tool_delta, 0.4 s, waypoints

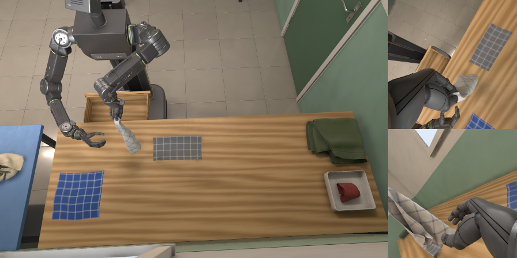R -498 1271 472, 95 14 27, 27 0 -96, 28, tips 13 19 104, 18 59 105, 3 60 105, -11 60 102, -23 62 92. L -367 1076 494, -18 73 -66, -20 -68 -71, 0, tips 13 -40 101, 18 -46 105, 3 -46 104, -11 -43 103, -23 -44 92. Base. Camera 2217, 0 92 38, 100 0 0

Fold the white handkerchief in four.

R531480525488502501501t500500500i500501500m500500500r500500500l500500500 L500500500t501494497i499506498m500501500r500500500l500500500 B500500500
